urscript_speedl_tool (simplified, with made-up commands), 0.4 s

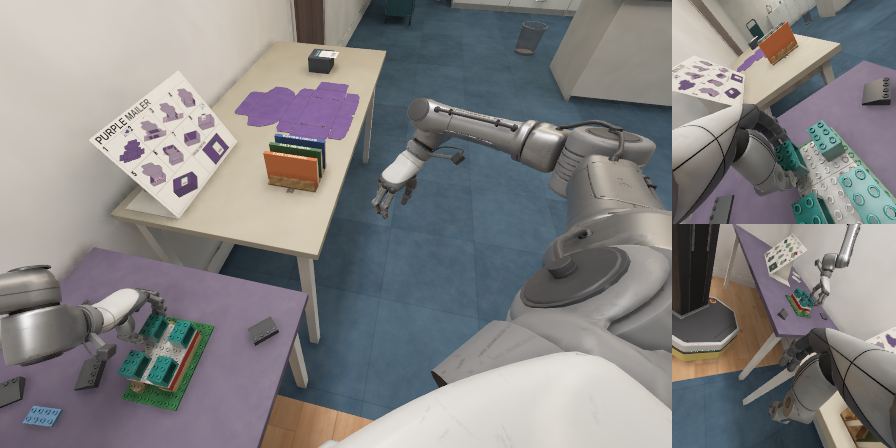R 158 614 597, 0 100 0, -84 0 -54, 57, tips 13 14 134, 25 87 136, 7 88 135, -11 43 71. L -411 681 294, 2 100 0, -18 0 -98, 41, tips 14 -23 134, 26 -80 135, 7 -80 135, -11 -46 60. Base. Camera 777, 0 75 66, 100 0 0

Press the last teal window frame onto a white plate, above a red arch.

right: speedl(in_tool([0.000, 0.000, 0.000, 0.00, 0.00, 0.00]), a=5)
right: rq_move(115)
right: set_thumb([0.000, 0.000, 0.000])
right: set_index([0.000, 0.000, 0.000])
right: set_middle([0.000, 0.000, 0.000])
right: set_ring([0.000, 0.000, 0.000])
left: speedl(in_tool([0.001, -0.001, 0.012, 0.00, 0.00, 0.00]), a=5)
left: rq_move(190)
left: set_thumb([0.000, 0.000, 0.000])
left: set_index([0.000, 0.000, 0.000])
left: set_middle([0.000, 0.000, 0.000])
left: set_ring([0.000, 0.000, 0.000])
set_base([0.000, 0.000, 0.000])
